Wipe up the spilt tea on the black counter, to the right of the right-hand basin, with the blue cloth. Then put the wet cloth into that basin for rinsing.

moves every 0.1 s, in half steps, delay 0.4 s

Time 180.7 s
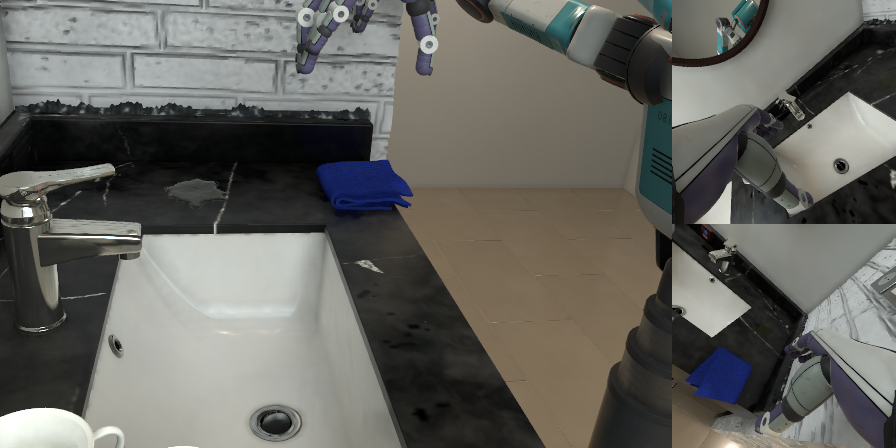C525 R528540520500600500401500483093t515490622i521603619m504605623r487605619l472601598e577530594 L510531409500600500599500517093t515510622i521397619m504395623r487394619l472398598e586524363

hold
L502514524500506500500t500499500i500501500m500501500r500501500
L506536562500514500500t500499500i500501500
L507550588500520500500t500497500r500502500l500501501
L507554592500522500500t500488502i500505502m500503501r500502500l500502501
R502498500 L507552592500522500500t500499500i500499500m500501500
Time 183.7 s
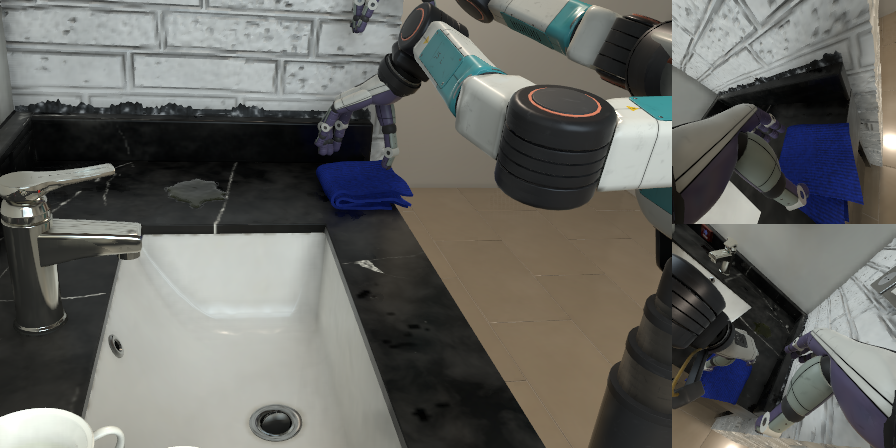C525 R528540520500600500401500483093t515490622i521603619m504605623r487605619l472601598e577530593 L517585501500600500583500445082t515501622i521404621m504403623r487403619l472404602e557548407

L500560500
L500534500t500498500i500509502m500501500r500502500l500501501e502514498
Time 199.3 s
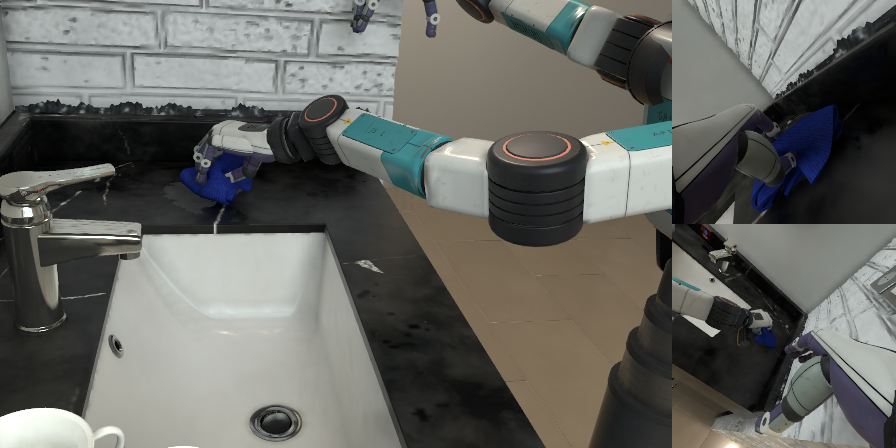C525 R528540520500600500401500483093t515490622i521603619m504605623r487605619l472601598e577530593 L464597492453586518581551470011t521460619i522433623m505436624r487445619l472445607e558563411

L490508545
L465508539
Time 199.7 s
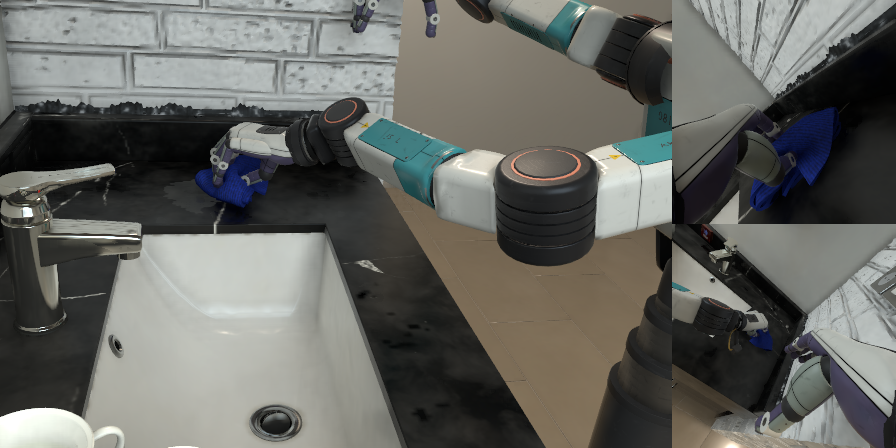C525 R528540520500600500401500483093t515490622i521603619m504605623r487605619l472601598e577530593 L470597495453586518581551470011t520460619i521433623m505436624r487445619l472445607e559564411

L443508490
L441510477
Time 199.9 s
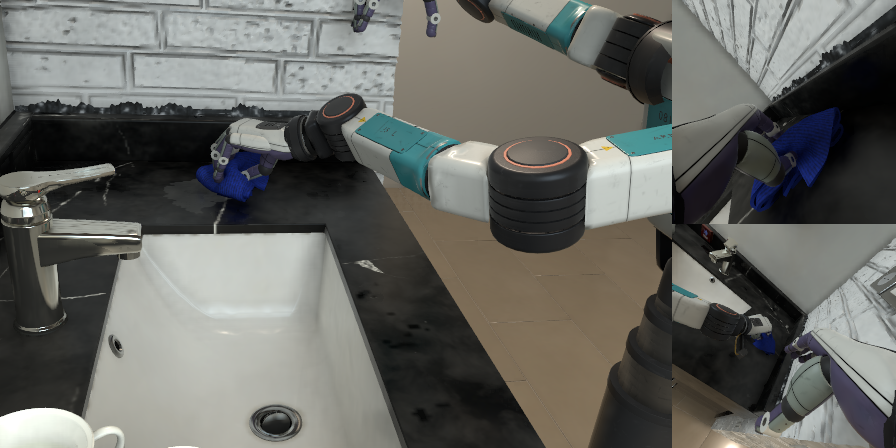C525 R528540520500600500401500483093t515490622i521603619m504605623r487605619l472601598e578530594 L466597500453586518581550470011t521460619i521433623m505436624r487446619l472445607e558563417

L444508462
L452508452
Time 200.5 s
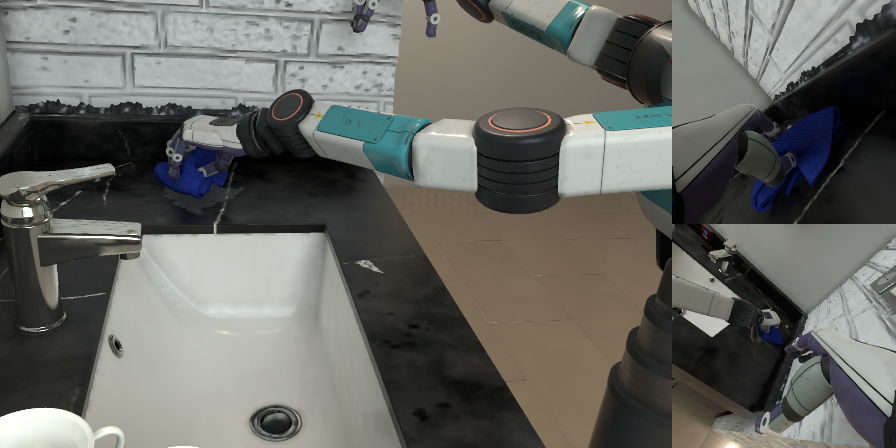C525 R528540520500600500401500483093t515490622i521603619m504605623r487605619l472601598e578530594 L450597496453586518581550469011t521460619i522433623m505436624r487446619l472445607e556559429

L532478445
L531448447500498498500
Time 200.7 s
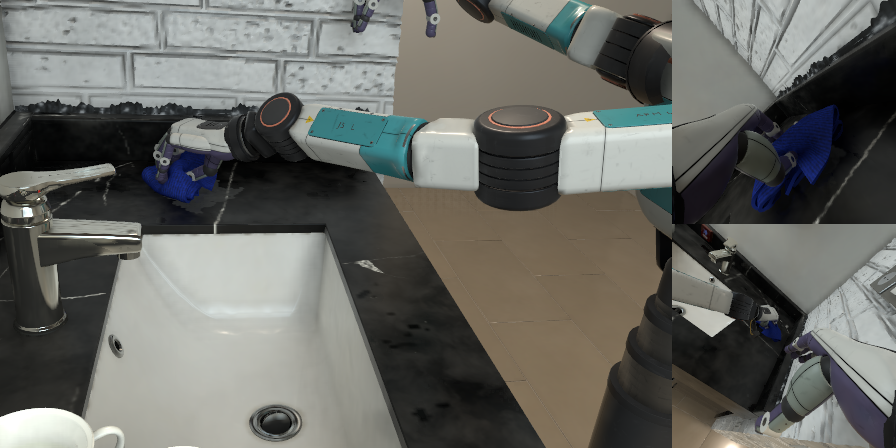C525 R528540520500600500401500483093t515490622i521603619m504605623r487605619l472601598e577530594 L448597491453586518581550469011t521460619i522433623m505436624r487446619l472445607e556558427

L531438447497500493500
L534448443495500485500e510440435
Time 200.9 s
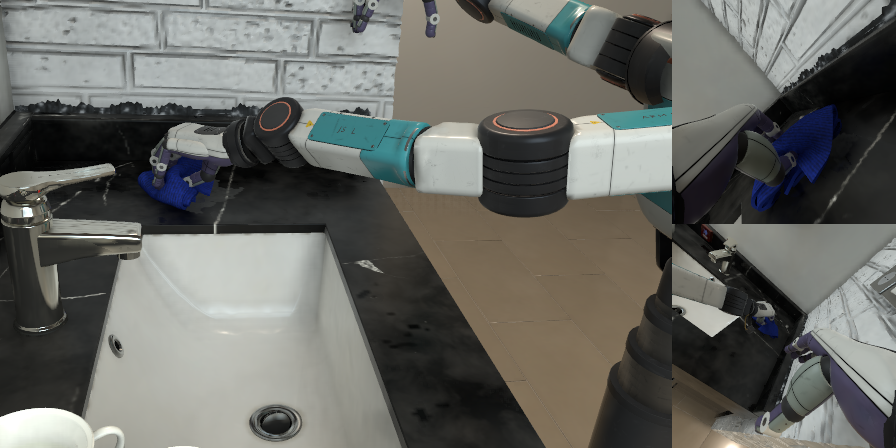C525 R528540520500600500401500483093t515490622i521603619m504605623r487605619l472601598e577530594 L450597485453586518581551470011t521460619i522433623m505436624r487445619l472445607e557559418

L536468434492500477500e515440440
L539486427489500472500e517446448
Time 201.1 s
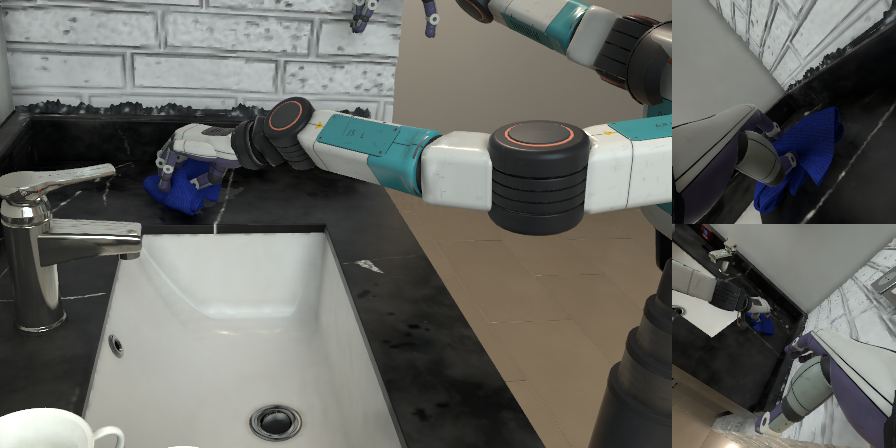C525 R528540520500600500401500483093t515490622i521603619m504605623r487605619l472601598e577530593 L454592479453587517581550470011t521460619i522433623m505436624r487446619l472445607e558557409

L543494427487500466500t502462474
L543496427487500464500
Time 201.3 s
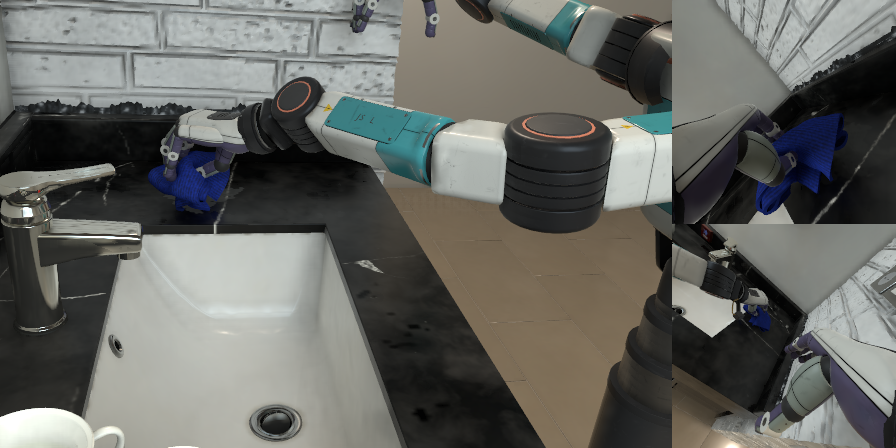C525 R528540520500600500401500483093t515490622i521603619m504605623r487605619l472601598e577530593 L457586473458589516584545469011t521461619i521433623m505436624r487446619l472445607e559551402

L541496427487500464500
L543496427487500466500t502460473
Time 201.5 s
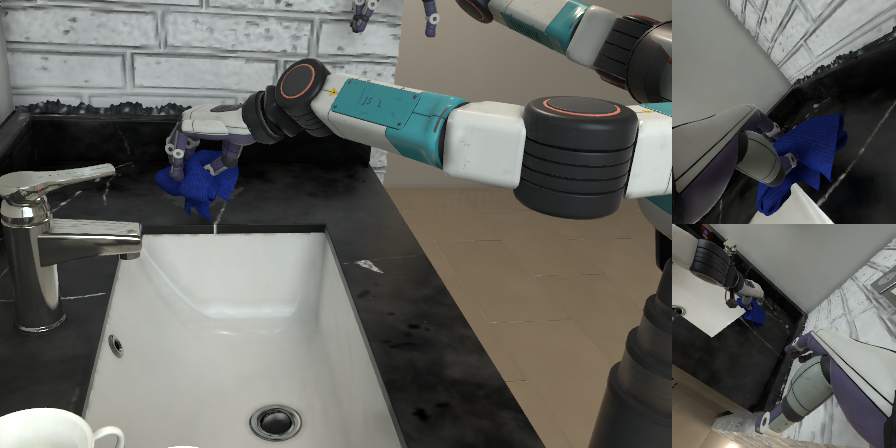C525 R528540520500600500401500483093t515490622i521603619m504605623r487605619l472601598e578530594 L462585465467594512588535467011t521461620i521434623m505437624r487446619l472445607e560545396

L543498427487500466500
L543504427489500465500l500501500
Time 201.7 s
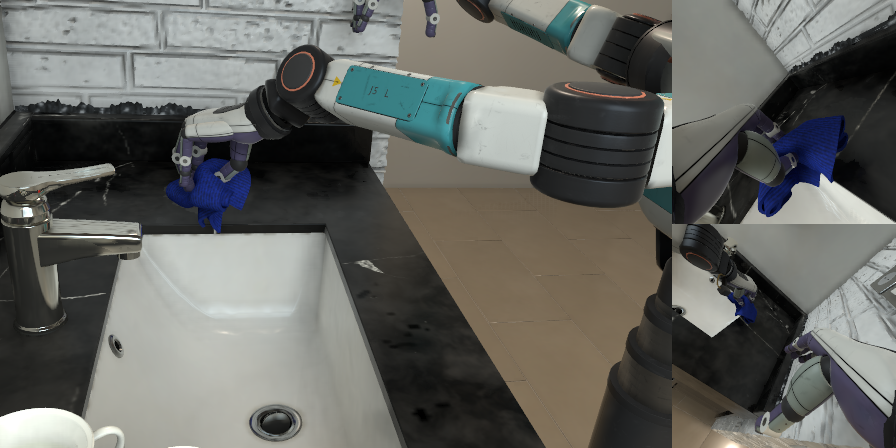C525 R528540520500600500401500483093t515490622i521603619m504605623r487605619l472601598e578530594 L467585457479598507591522466011t521462620i521435623m505438624r487447618l472445607e562541392

L543518427490500469500t502458471i498534486e514492475
L544532429491500473500e517498470
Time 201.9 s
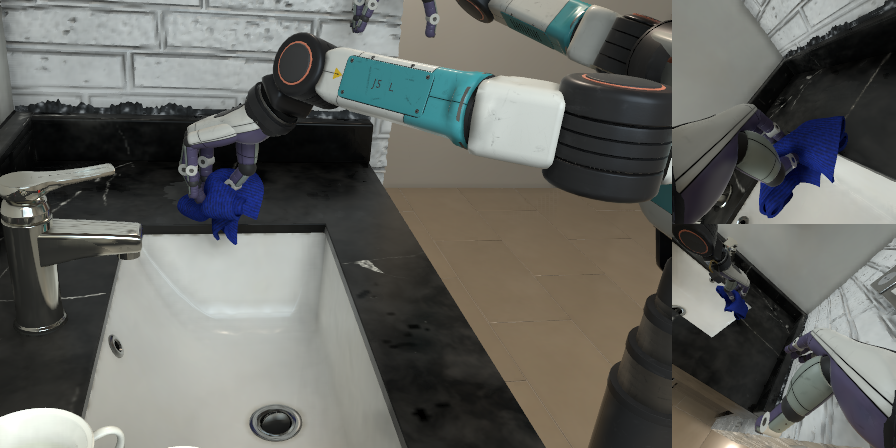C525 R528540520500600500401500483093t515490622i521603619m504605623r487605619l472601598e578530594 L472585449491600503593509466011t521463621i521436623m505438623r487447618l472445607e564539389

L530526454495500483500m500515493
Lt503456470m500515493
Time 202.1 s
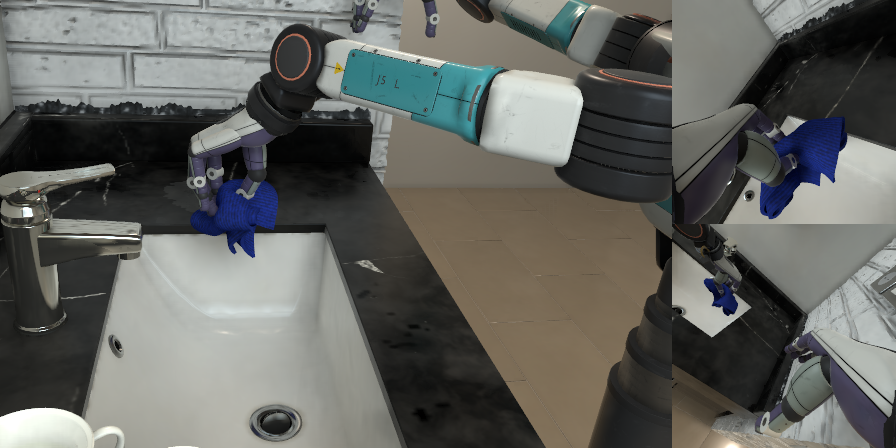C525 R528540520500600500401500483093t515490622i521603619m504605623r487605619l472601598e578530594 L477586441504600499594496466011t521464621i521436623m505439623r488448618l472445607e565538386

Lm500515493
Ll500501500
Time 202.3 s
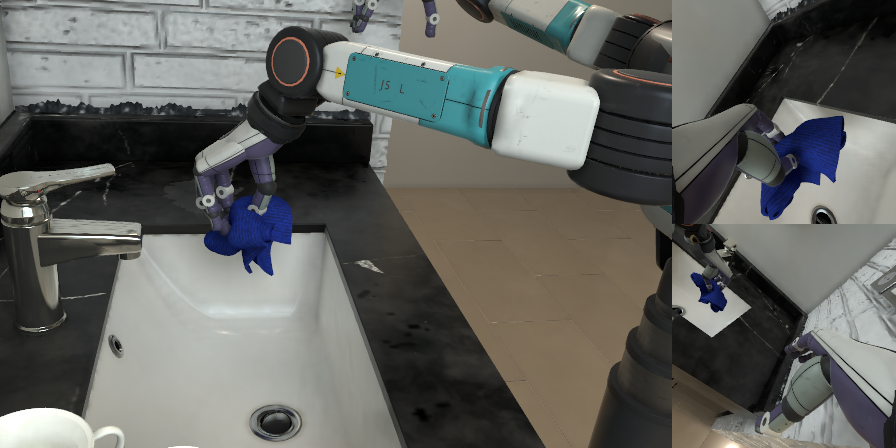C525 R528540520500600500401500483093t515490622i521603619m504605623r487605619l472601598e577530594 L482589433513599495593486466011t521465622i521437623m505440623r488448618l472446607e567538382

Li498533486
hold
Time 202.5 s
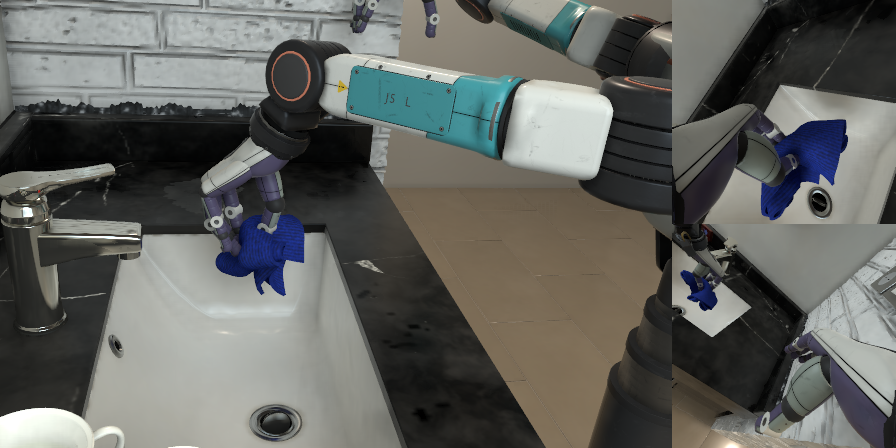C525 R528540520500600500401500483093t515490622i521603619m504605623r487605619l472601598e577530593 L483591431516599495593483466011t521465622i521437623m505440623r488448618l472446607e568538381

hold
hold
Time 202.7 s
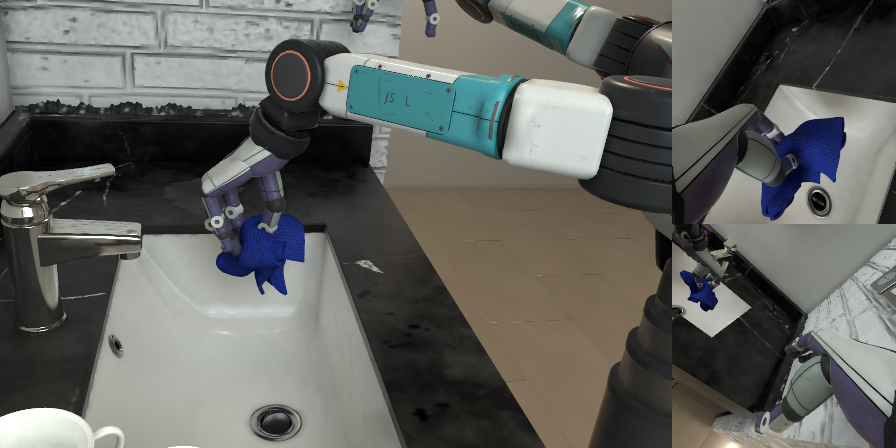C525 R528540520500600500401500483093t515490622i521603619m504605623r487605619l472601598e577530593 L483591431516599494593483466011t521465622i521437623m505440623r488448618l472446607e567538382

L503542493
L506586487
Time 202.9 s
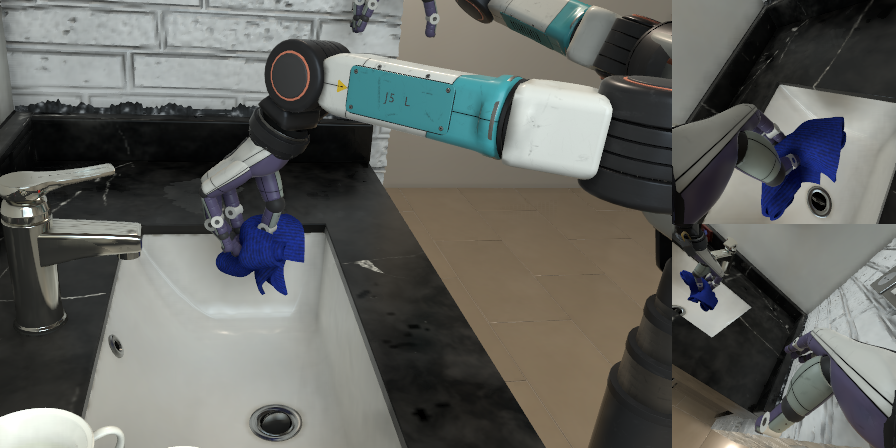C525 R528540520500600500401500483093t515490622i521603619m504605623r487605619l472601598e577530593 L483591431516599494593483466011t521465622i521438623m505440623r488448618l472447607e567538382

L505606483
L505602485m500515493e504544497
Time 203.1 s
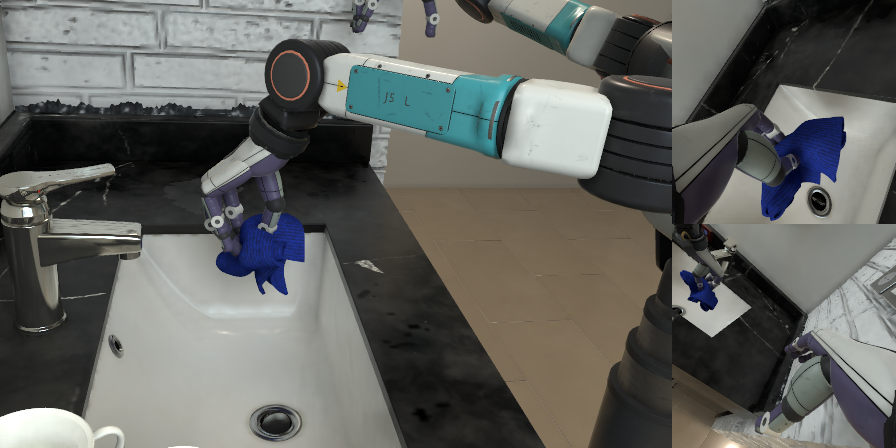C525 R528540520500600500401500483093t515490622i521603619m504605623r487605619l472601598e577530593 L483591431516599494593483466011t521465622i521438623m505440623r488449618l472447607e567538382

L508600486
L506596487
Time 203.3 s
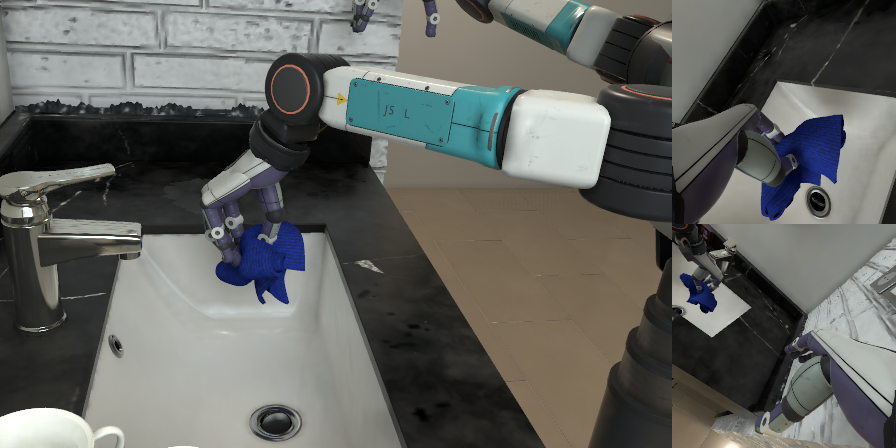C525 R528540520500600500401500483093t515490622i521603619m504605623r487605619l472601598e577530593 L483600430516599494592483466011t521465622i521438623m505440623r488449618l472447607e568543381

L504582491
L502558498t502456471i498532486
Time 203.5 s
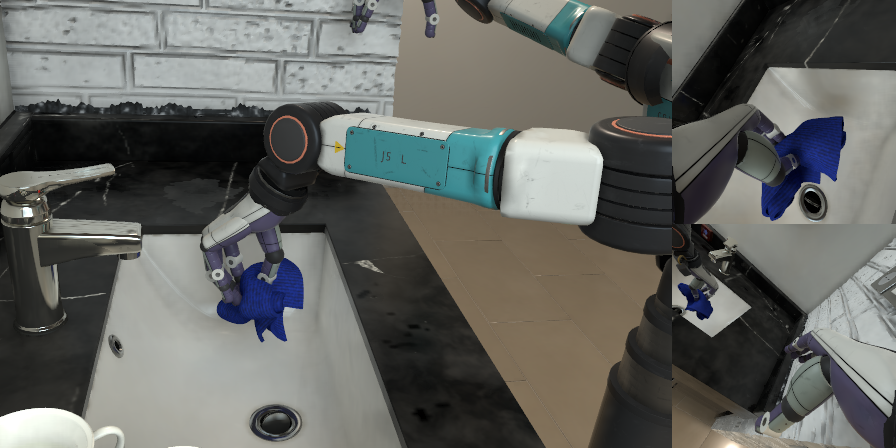C525 R528540520500600500401500483093t515490622i521603619m504605623r487605619l472601598e577530593 L484612428516599494592483466011t521465622i521438623m505441623r488449618l472447607e568548380

L500532502t500466481i499522492m499507496r500496501l499494501
L500516500t496493496i499502499m498494499r500484502l499486501
